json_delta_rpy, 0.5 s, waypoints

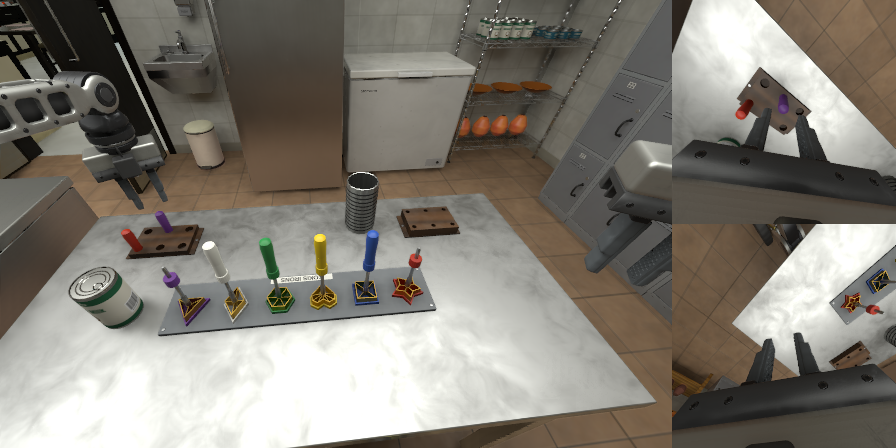R 317 -286 229, 0 0 -100, 39 92 0, 28. L 554 417 108, 0 -1 -100, 59 -80 1, 35. Base. Head 3 43. Camera 123 4 456, 73 4 -68, 5 -100 0

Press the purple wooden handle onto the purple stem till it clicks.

{"right": {"position": {"x": -0.2, "y": -0.2, "z": 0.5}, "rotation": {"roll": -0.2, "pitch": 0.0, "yaw": 0.0}}, "left": {"position": {"x": -0.4, "y": -0.4, "z": -12.5}, "rotation": {"roll": 0.1, "pitch": -0.2, "yaw": 0.0}}}
